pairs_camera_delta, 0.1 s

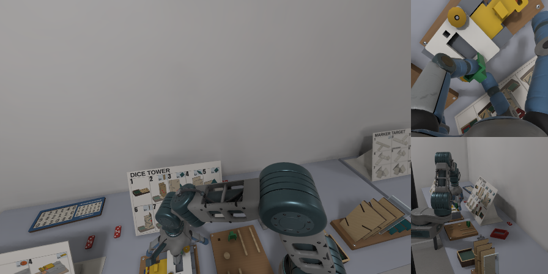R -106 408 569, -6 81 58, -19 -58 79, 10, tips 0 -14 157, 97 0 155, 0 15 157, -109 0 151. Base. Camera 778, 0 -81 -58

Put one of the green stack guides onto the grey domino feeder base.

position x=+1 y=+4 z=+3 grip=-10 thumb thumb_x=+0 thumb_y=+14 thumb_z=-7 index index_x=+0 index_y=+0 index_z=+0 middle middle_x=+0 middle_y=-22 middle_z=-14 ring ring_x=+0 ring_y=+0 ring_z=+0
